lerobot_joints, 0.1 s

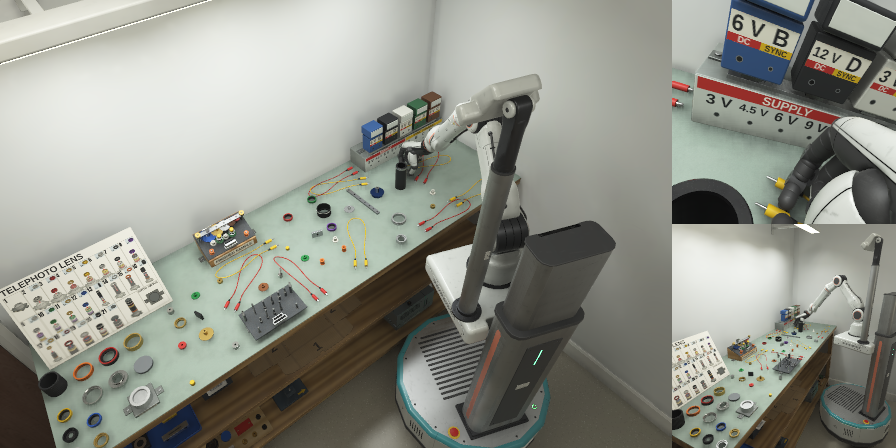R joints 4 38 102 72 18 -78, 733 45 824, -1 23 -97, 100 5 1, 0, tips 24 51 155, 27 78 156, 9 62 93, -14 58 83, -30 58 75. Torso joints 513. Base. Camera -701 666 2110, 68 -14 -72, -26 -96 -7
{"j1.pos": 4.4, "j2.pos": 37.6, "j3.pos": 101.9, "j4.pos": 72.1, "j5.pos": 17.6, "j6.pos": -78.3, "grip.pos": 0, "thumb_x.pos": 24.3, "thumb_y.pos": 51.3, "thumb_z.pos": 154.8, "index_x.pos": 26.6, "index_y.pos": 78.4, "index_z.pos": 155.8, "middle_x.pos": 9.4, "middle_y.pos": 61.7, "middle_z.pos": 92.6, "ring_x.pos": -13.7, "ring_y.pos": 57.6, "ring_z.pos": 82.9, "little_x.pos": -30.1, "little_y.pos": 57.6, "little_z.pos": 74.8, "t1.pos": 513.0, "forward.pos": 0.0, "left.pos": 0.0, "turn_left.pos": 0.0}

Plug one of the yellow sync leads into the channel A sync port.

{"j1.pos": 4.3, "j2.pos": 37.2, "j3.pos": 101.9, "j4.pos": 69.9, "j5.pos": 17.8, "j6.pos": -76.2, "grip.pos": 0, "thumb_x.pos": 25.3, "thumb_y.pos": 57.3, "thumb_z.pos": 151.8, "index_x.pos": 27.6, "index_y.pos": 74.4, "index_z.pos": 153.8, "middle_x.pos": 9.3, "middle_y.pos": 61.7, "middle_z.pos": 91.5, "ring_x.pos": -14.5, "ring_y.pos": 58.0, "ring_z.pos": 81.5, "little_x.pos": -29.5, "little_y.pos": 57.5, "little_z.pos": 74.8, "t1.pos": 513.0, "forward.pos": 0.0, "left.pos": 0.1, "turn_left.pos": 0.0}
